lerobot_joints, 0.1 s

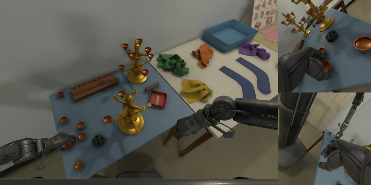R joints 79 71 -115 128 -80 42 116, 293 -180 182, 0 0 -100, -26 97 0, 20, tips 13 23 105, 20 56 105, 5 56 106, -8 34 55, -18 33 50. L joints 21 80 -85 101 23 5 28, 292 359 24, 0 0 -100, -73 69 0, 32, tips 13 -16 104, 20 -61 105, 6 -62 105, -8 -34 53, -18 -33 48. Torso joints 868. Base. Head 0 54. Camera 125 1 728, 58 0 -81, 0 -100 0
{"right_j1.pos": 79.0, "right_j2.pos": 71.1, "right_j3.pos": -114.9, "right_j4.pos": 128.1, "right_j5.pos": -80.2, "right_j6.pos": 41.9, "right_j7.pos": 116.0, "right_grip.pos": 25, "right_thumb_x.pos": 12.8, "right_thumb_y.pos": 23.2, "right_thumb_z.pos": 104.7, "right_index_x.pos": 20.0, "right_index_y.pos": 55.9, "right_index_z.pos": 105.4, "right_middle_x.pos": 4.8, "right_middle_y.pos": 56.0, "right_middle_z.pos": 105.5, "right_ring_x.pos": -8.1, "right_ring_y.pos": 34.0, "right_ring_z.pos": 55.0, "right_little_x.pos": -18.1, "right_little_y.pos": 32.8, "right_little_z.pos": 49.8, "left_j1.pos": 21.1, "left_j2.pos": 80.3, "left_j3.pos": -84.5, "left_j4.pos": 100.6, "left_j5.pos": 23.2, "left_j6.pos": 4.6, "left_j7.pos": 27.9, "left_grip.pos": 40, "left_thumb_x.pos": 12.9, "left_thumb_y.pos": -16.1, "left_thumb_z.pos": 104.4, "left_index_x.pos": 19.8, "left_index_y.pos": -60.6, "left_index_z.pos": 105.1, "left_middle_x.pos": 5.5, "left_middle_y.pos": -61.5, "left_middle_z.pos": 105.0, "left_ring_x.pos": -8.4, "left_ring_y.pos": -34.3, "left_ring_z.pos": 53.0, "left_little_x.pos": -17.6, "left_little_y.pos": -33.0, "left_little_z.pos": 47.7, "t1.pos": 868.1, "forward.pos": 0.0, "left.pos": 0.0, "turn_left.pos": 0.0, "pan.pos": 0.1, "tilt.pos": 54.4}

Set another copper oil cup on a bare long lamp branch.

{"right_j1.pos": 79.0, "right_j2.pos": 71.1, "right_j3.pos": -114.9, "right_j4.pos": 128.1, "right_j5.pos": -80.2, "right_j6.pos": 41.9, "right_j7.pos": 116.0, "right_grip.pos": 26, "right_thumb_x.pos": 13.0, "right_thumb_y.pos": 23.3, "right_thumb_z.pos": 104.7, "right_index_x.pos": 20.0, "right_index_y.pos": 56.0, "right_index_z.pos": 105.4, "right_middle_x.pos": 4.8, "right_middle_y.pos": 56.1, "right_middle_z.pos": 105.5, "right_ring_x.pos": -8.1, "right_ring_y.pos": 33.9, "right_ring_z.pos": 54.8, "right_little_x.pos": -17.9, "right_little_y.pos": 32.9, "right_little_z.pos": 49.8, "left_j1.pos": 25.1, "left_j2.pos": 83.0, "left_j3.pos": -87.8, "left_j4.pos": 104.0, "left_j5.pos": 21.8, "left_j6.pos": 3.6, "left_j7.pos": 30.2, "left_grip.pos": 21, "left_thumb_x.pos": 13.8, "left_thumb_y.pos": -27.1, "left_thumb_z.pos": 102.7, "left_index_x.pos": 19.7, "left_index_y.pos": -53.7, "left_index_z.pos": 104.0, "left_middle_x.pos": 5.5, "left_middle_y.pos": -55.4, "left_middle_z.pos": 103.7, "left_ring_x.pos": -8.4, "left_ring_y.pos": -34.3, "left_ring_z.pos": 51.0, "left_little_x.pos": -17.0, "left_little_y.pos": -34.0, "left_little_z.pos": 46.5, "t1.pos": 868.1, "forward.pos": 0.2, "left.pos": 0.0, "turn_left.pos": 0.0, "pan.pos": 0.2, "tilt.pos": 54.4}
